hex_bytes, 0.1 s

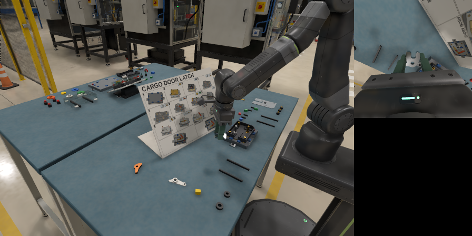R 182 466 658, 0 100 0, -7 0 100, 37. Base. Camera 553, 1 52 86, 100 -2 0

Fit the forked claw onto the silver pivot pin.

79082B7F88007F25FFC12800800800
